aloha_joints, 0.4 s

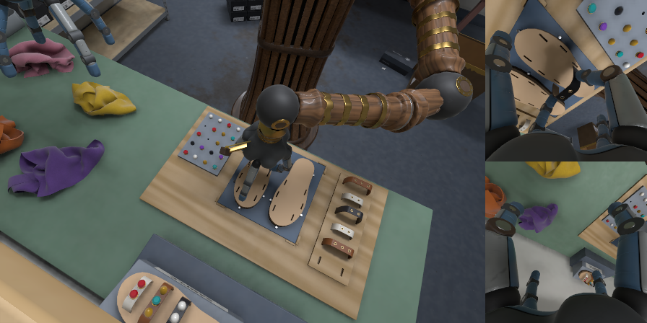R joints 93 92 -68 109 95 -95 -43, 555 -607 350, 28 1 -96, 47 87 14, 195, tips 0 -110 179, 109 0 179, 0 109 179, -109 0 179. L joints 9 76 -80 87 79 -101 146, 642 -117 111, -7 2 -100, -34 -94 0, 61, tips 0 40 179, 127 0 172, 0 -41 179, -126 0 172. Torso joints 266. Camera 945 -174 743, -42 0 -91, -13 99 6
[0.153, 1.327, -1.398, 1.517, 1.372, -1.760, 2.554, 0.31, 0.000, 0.040, 0.179, 0.127, 0.000, 0.172, 0.000, -0.041, 0.179, -0.126, 0.000, 0.172, 1.627, 1.607, -1.180, 1.911, 1.659, -1.651, -0.755, 1.00, 0.000, -0.110, 0.179, 0.109, 0.000, 0.179, 0.000, 0.109, 0.179, -0.109, 0.000, 0.179, 0.266]

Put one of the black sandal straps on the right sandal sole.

[0.152, 1.325, -1.399, 1.516, 1.369, -1.758, 2.553, 0.24, 0.000, 0.035, 0.178, 0.127, 0.000, 0.172, 0.000, -0.033, 0.177, -0.126, 0.000, 0.172, 1.627, 1.607, -1.180, 1.910, 1.659, -1.651, -0.755, 1.00, 0.000, -0.110, 0.179, 0.109, 0.000, 0.179, 0.000, 0.109, 0.179, -0.109, 0.000, 0.179, 0.266]
